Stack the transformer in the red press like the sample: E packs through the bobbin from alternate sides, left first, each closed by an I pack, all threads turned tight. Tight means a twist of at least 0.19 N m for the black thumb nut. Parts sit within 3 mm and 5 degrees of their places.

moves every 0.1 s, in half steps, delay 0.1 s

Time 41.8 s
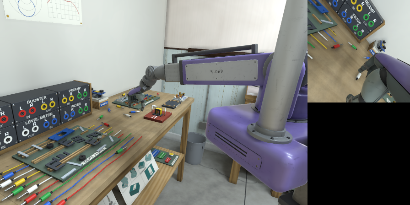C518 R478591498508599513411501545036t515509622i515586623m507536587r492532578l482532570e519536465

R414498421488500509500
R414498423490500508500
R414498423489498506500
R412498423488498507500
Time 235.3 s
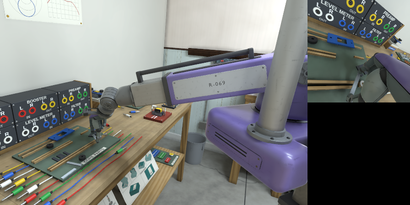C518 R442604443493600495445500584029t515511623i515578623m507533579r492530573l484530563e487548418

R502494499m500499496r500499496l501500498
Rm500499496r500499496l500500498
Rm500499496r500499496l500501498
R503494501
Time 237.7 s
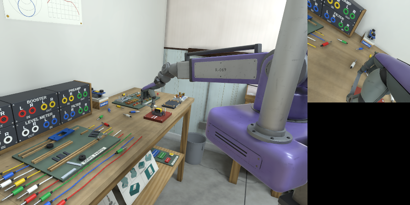C518 R496589511495600492416500555029t515511623i515578623m507533570r492529564l483531557e538535482

R570508592502486499500
R564520583500486500500
R550538563500488500500
R535554543
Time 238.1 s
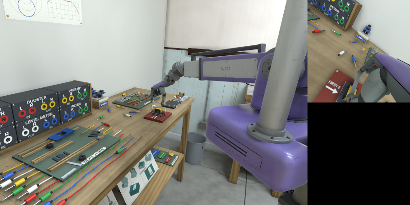C518 R510591529495600492411500546029t515511623i515578623m507533570r492529564l483531557e549537501

R518558521
R509548507502500499500
R504528501
hold
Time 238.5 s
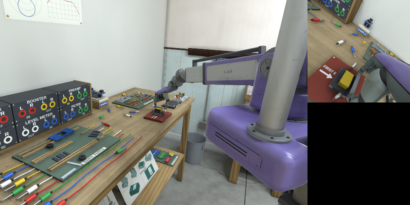C518 R515602535496600492410500543029t515511623i515578623m507533570r492529564l483531557e553546507

hold
hold
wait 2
R501496497
hold
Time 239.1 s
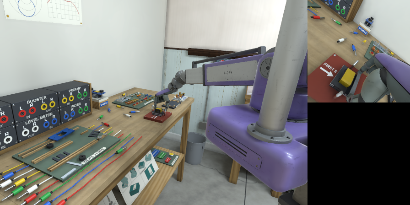C518 R515603535496600492410500544029t515511623i515578623m507533570r492529564l483531557e553547507

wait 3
R499502498498498501500
R499506496
R498510494
R500510494
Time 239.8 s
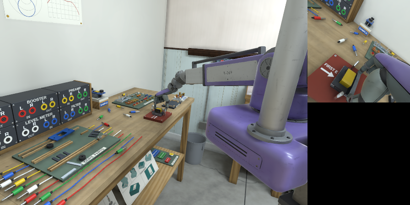C518 R514604534496600492410500543029t515511623i515578623m507533570r492529564l483531557e552548507

R501510496t499509499i501490500
R501506497t500504500i501496500r500500499
Rt500499500i500501500r500500499l499500500
Rr499500500l499500500
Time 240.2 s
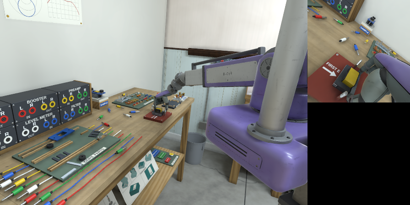C518 R514606534496600492410500543029t515511623i515578623m507533570r492529564l483531557e552550507

Rt501499500r499500500l501500500
Ri500501500r500500501l501500500
Rt500498500i500502500r501500500
Rt500494499i500507499m500500504r500500503l500500502
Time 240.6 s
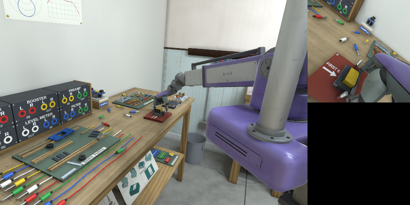C518 R514606534496600492410500543032t515509623i515580623m507533570r492529564l483531556e552550507

Rt500496499m500501510r499501507l500501505
Rt500499500i500504500m500501511r499501505l500500506
Rt500503500m499503510r499502508l500500509
Rm499503507r500501503l500500506
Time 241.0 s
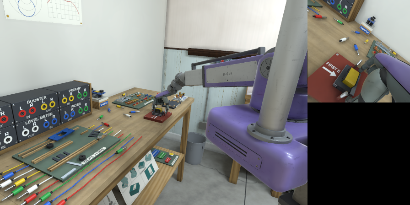C518 R514606534496600492410500543040t515505622i515587622m507533579r492530570l483531561e552550507

Rm500502505r500501503
Rt500501500m500501503r500501503l500501502
Rl500501502
Rl500501502
Rr500500501l500501503
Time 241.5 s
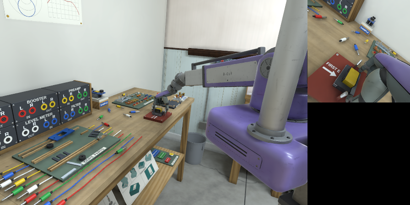C518 R514606534496600492410500543038t515508622i515587623m506536586r491532577l482532568e552550507

hold
R503492501
R503480503
R505462507l500500501
R504446505
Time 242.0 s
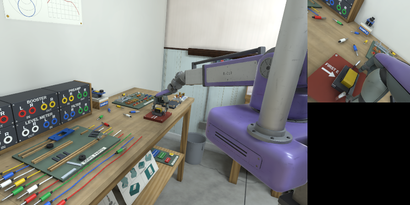C518 R514604534496600492410500543038t515508622i515587623m506536586r491531578l482532570e552548507

R497434492500504500500t500501500i500499500
R476432464500514500500t500503500i500495501
R455444435500524500500t500499500i500499500
R439468414502530499500t500501500
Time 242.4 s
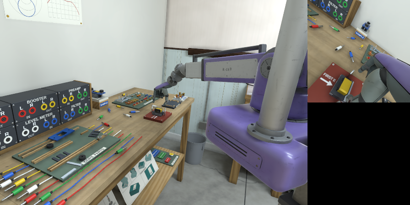C518 R511592531496600492412500548035t515509622i515584623m506536586r491531578l482532570e551539504

R432486406502534499500
R428496401502536499500
R430498400502538499500
R430498400502538499500
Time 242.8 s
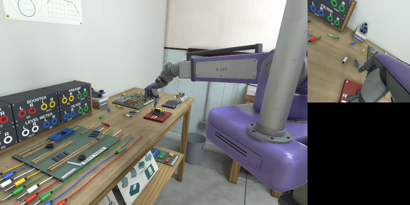C518 R497589513495600494426500567036t515510622i515585623m506536586r491531578l482532570e539535482

R430498400502536499500
R428498401500536500500
R428498403500538500500
R428498403500538500500
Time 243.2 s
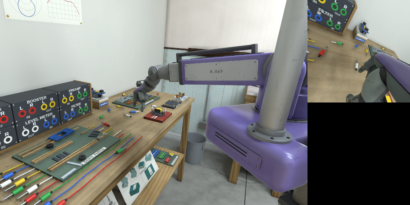C518 R482589494495600497445500583036t515510622i515585623m506536586r491531578l482532570e524534460

R430498402500538500500
R431498404499538498500
R431498404499538498500
R429498405499536498500
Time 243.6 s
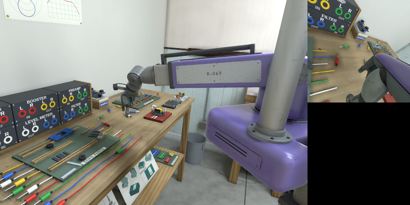C518 R468589475496600499468500595036t515510622i515585623m506536586r491531578l482532570e507534441

R428498403499536498500
R429498405499536498500
R428500403499538498500
R428500403499538498500
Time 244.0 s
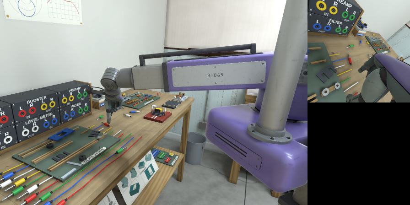C518 R453589456497600500493499600036t515510622i515585623m506536586r491531578l482532570e487535424

R429498405499536498500
R429498405497536499500
R428500403497536499500
R429500405497536499500
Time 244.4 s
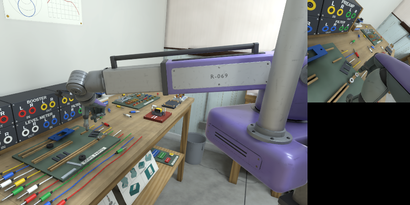C518 R438589437498600501518499598036t515510622i515585623m506536586r491531578l482532570e465535407

R430504406497536499500
R434514411497534497500
R442530423497530497500
R459548445497522499500
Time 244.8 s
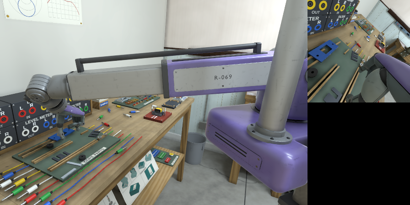C518 R424591419500600501541499591036t515510622i515585623m506536586r491531578l482532570e444536393

R474558465498512501500
R490558484498506501500
R498544494
R502522499
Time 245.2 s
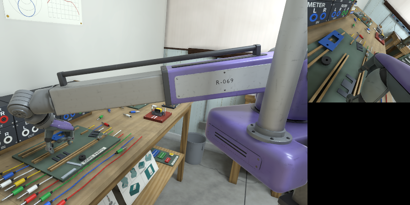C518 R419602412500600500549500587036t515510622i515585623m506536586r491531578l482532570e434546387

R503506501
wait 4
R501498502
hold
hold
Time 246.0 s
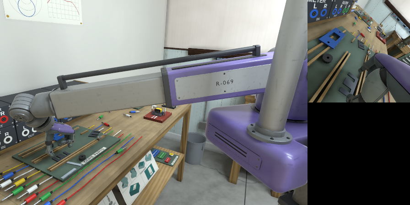C518 R419604413500600500549500587036t515510622i515585623m506536586r491531578l482532570e434548387

hold
R503510501
R503520501
R503526501
R503522501
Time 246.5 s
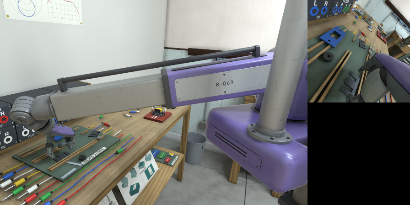C518 R419607413500600500549500587036t515510622i515585623m506536586r491531578l482532570e434550387

R503514501
hold
R502500499
Rt500502500i500496500
Rt500504500i500495500
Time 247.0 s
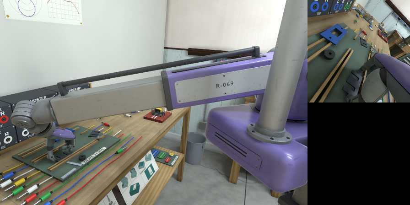C518 R419609413500600500549500587035t515510622i515585623m506536586r491531578l482532570e434553387

Ri500494500
Ri500494500
Ri500494500
Rt500504500i500499500
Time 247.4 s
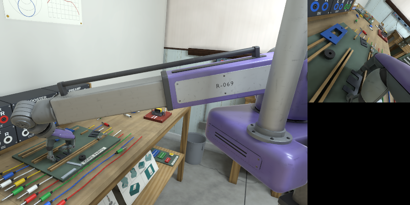C518 R419609413500600500549500587030t516512622i515579623m506536586r491531578l482532570e434553387

Rt499500500i500499500
Rt500504499i500495500m500499498r500499498l501500499
R503498508502498499500i500494500m500498496r500499496l501499497
R506498517502494499500t500505500i500494500m500498496l501499496
R507500525500492500500t500504500i501495500m500499496r500499496
R509502531500490500500t500504500i500497500m500499497r500499496l501500497
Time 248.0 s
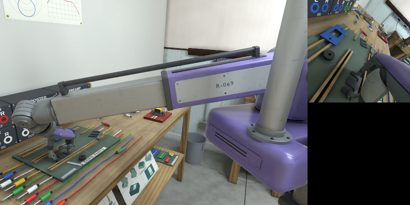C518 R419609414500600500548500588024t515515622i515574623m506534583r492531575l482531567e434553388

R508502533500490500500i500498500m500500497r500499496
R508502533500490500500
R507502531502490499500r500500497
R510502533502490499500m500500499
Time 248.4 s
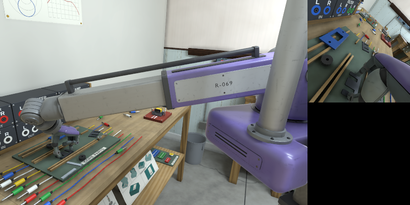C518 R421609419500600499542501591023t514514622i515572623m506534579r492530572l483531564e437553393

R510502533502490499500
R510502533500490500500
R508502533502488499500
R508502533502488499500
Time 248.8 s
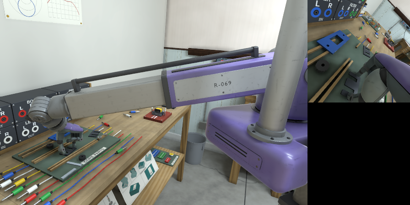C518 R422609425500600499535501594023t514514622i516571623m506534578r492530571l483531564e441553397

R508502533502490499500
R510502533500490500500
R510502533500490500500
R510502533502490499500
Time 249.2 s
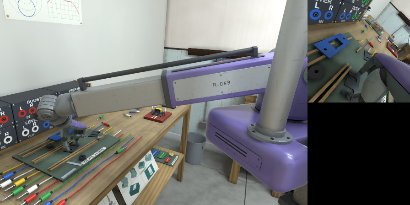C518 R423609431500600499528501596023t515514622i516571623m506534578r492530571l483531564e444552402

R508502533502490499500
R508502533503490501500
R508502533503490501500
R510502533502490499500
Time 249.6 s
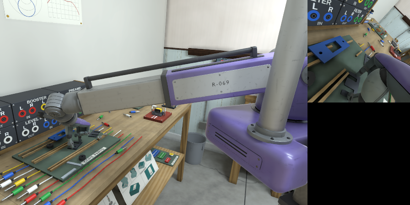C518 R425609436500600499522501598023t515514622i516571623m506534578r492530571l483531564e447552406

R510502533502490499500
R510502533500490500500
R505502532500490500500
R499502532
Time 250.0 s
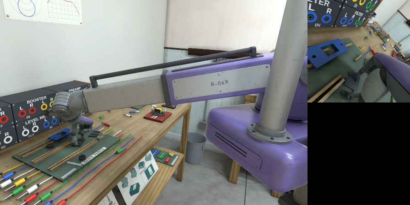C518 R426609442500600500515500599023t515514622i516571623m506534578r492530571l483531564e450552411

R491502529
R485502524
R487502517
R491502512
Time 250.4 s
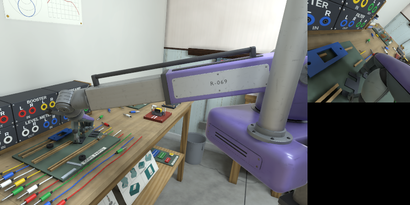C518 R425609447500600499512501599023t513514622i515571623m506534578r492530571l483531564e449552415

hold
hold
Ri500501500m500500501r500500499
R501502502503500501500t504501500i500506500m500501503r500500502l500500502
Rt504497500i500512500r499500505l500500505
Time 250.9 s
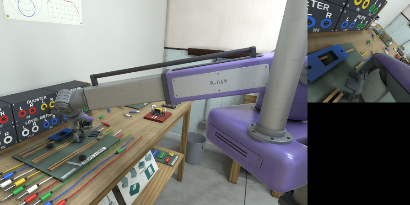C518 R424609448500600499512501599024t511514622i515572623m506534579r492530571l483531564e448552416

Rt504496500i500512500m500501503
Rt504495500m500501503r500501503l500500504
R501502502500500500500t504496500m500501503r500501502l500501502
Rt504497500m500501503l500501502
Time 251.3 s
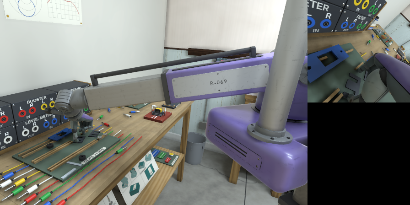C518 R424609448500600500512500599034t513511622i516584623m506535583r492530577l482531568e449553416

Rt504497500m500501503
Rl500501502
hold
Rt502499501
R502500499t502499501
R502490499
R502482499
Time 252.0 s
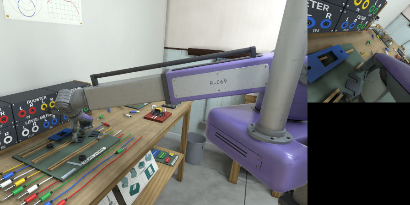C518 R424609448500600500512500599036t516509622i516585623m507536586r491531578l482532570e449552416

R502476499t500500501
R503478501t498501500
R503486501t498502500
hold
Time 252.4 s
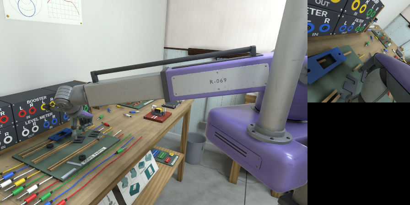C518 R424605448500600500512500599037t516508622i516585623m507536586r491531578l482532570e449549416

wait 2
Rt500498500i500503500
Rt500492500i500509498
Rt500486500i500515497
Rt500484499i500515496
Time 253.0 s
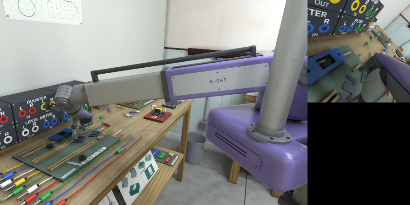C518 R424605448500600500512500599044t515504623i516591622m506536586r491531578l482532570e449549416

Rt500488499
hold
hold
hold
R502498499500484500500t500503500i500499500
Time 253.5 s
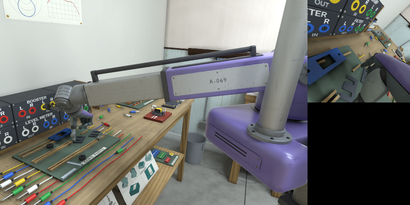C518 R424605448500600500512500599064t515490622i515603619m506536586r491531578l482532570e449549416

R501496497500468500500t500507500i500495501
R503496497500452500500t500510500i500493502
R503498497500444500500t500510500i500491503
R503498497501438502500t500509497i500491501
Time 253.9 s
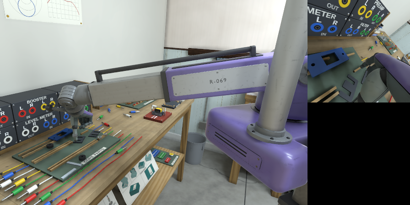C518 R424605448500600500493500600055t515497622i516599620m506536586r491531578l482532570e454549416

R501498497501436502500t500511490i500489494
R501496496501436502500t500510487i500489488
R502498495498438501500t501509489i501490485
R503498497498438501500i500494491
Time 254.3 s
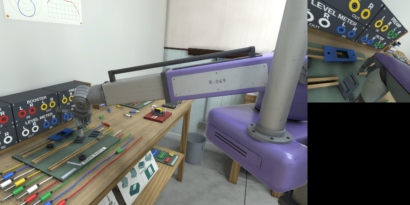C518 R424605447501600501452500588034t516511613i515585616m506536586r491531578l482532570e464549419

R503498497501438502500t501505497i501496495
R501496497501438502500t499503499i500498499l501500500
R503498497498436501500t500509498i501492497m500499497r500499497l501500498
R503498497498436501500t500502499i500499499m500500501r500500499l500500501
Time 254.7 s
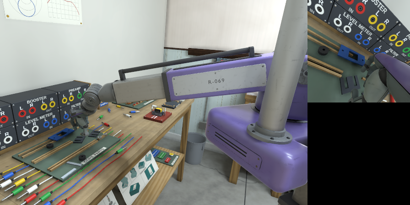C518 R424605446500600501420500560024t516518607i516578606m506536586r491531578l482532570e472548425

R503498497498438501500i500501500
R501500497498438501500t500497500r500501501
R501504496498440501500l501501501
R501512497498452501500
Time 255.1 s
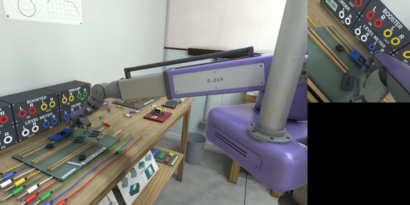C518 R424605446500600501402500521021t516520606i517576605m507536587r491531578l481532571e475548435

R501516497498466501500
R502512499498482501500
hold
hold
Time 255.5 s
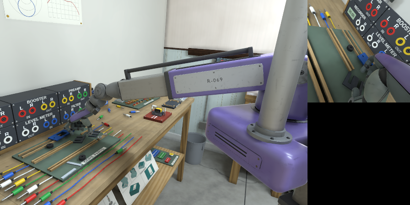C518 R424608445500600500400500496022t516519606i516577605m507536587r491532579l482532571e474551441

hold
R503510501
R503524501
R503530501
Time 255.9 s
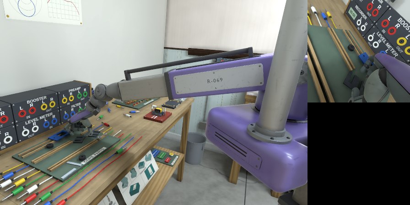C518 R424609445500600500400500495022t516519606i516577605m507536587r491532579l482532571e474552441

R502526499
R502516499
hold
hold
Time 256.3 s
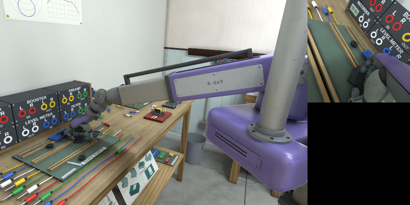C518 R424614445500600500400500496022t516519606i517577605m507536587r491532579l482532571e474556441

Rt501503499i501496500
Rt501504498i501495500
Rt501504498
Rt500504499i500495500
Rt500505500i500495500
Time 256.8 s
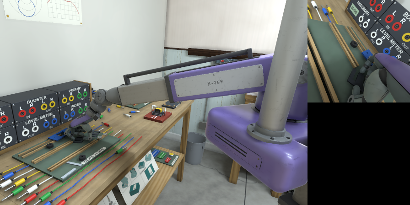C518 R424614445500600500400500496016t517523604i517574605m507536587r491532579l482532571e474556441

Rt500501500i500495500
Rt500499500i500499500
Rt500502499i500497498m500499498r500499498l501500499
R504494501i501496498m500498496r500499496l501499497
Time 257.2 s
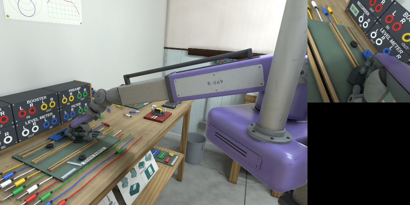C518 R424614445500600500400500496014t517524604i517572605m507536587r491532578l482532571e474556441

R503484501t501504499i501496499m500498496l501499496
R503476501t501504499i501496499m500498496r500499496l501499496
R502472499t500505499i500495499m500499496r500499496l501499496
R502472499t500506498i500494498m500499496r500499496l501500496
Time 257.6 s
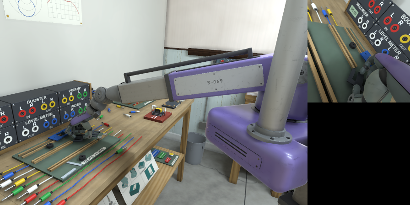C518 R424611445500600500400500496012t517525604i518571605m507534582r492531574l482531566e474554441

R502472499t500507498i501493498m500499496r500499496l501500497
R502478499t500508497i501492497m500499496r500499496l501500497
R502486499i501491497m500499496r500499496l501500497
Rt500509497m500499496r500499496l501500497
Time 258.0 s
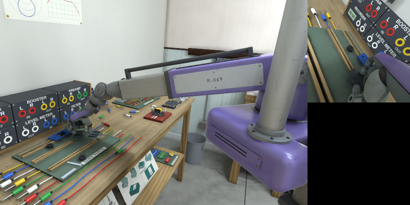C518 R424607445500600500400500496011t517525604i517571605m507533577r492529570l483531561e474550441

Rm500500496r500499496l501500497
hold
R506498500500498500500m500500497r500500497
R523498492500490500500
R544498480498480501500
